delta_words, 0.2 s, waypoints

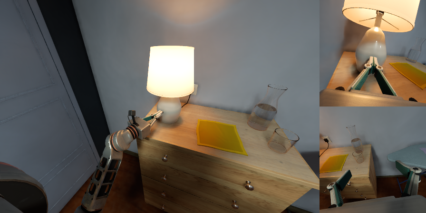R 615 268 114, 24 45 86, 97 -6 -24, 144. L -1 373 546, 64 0 77, 77 0 -64, 0. Camera 466, 0 51 86, 100 0 0

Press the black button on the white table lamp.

R right 1 down 1 away 1 L right 0
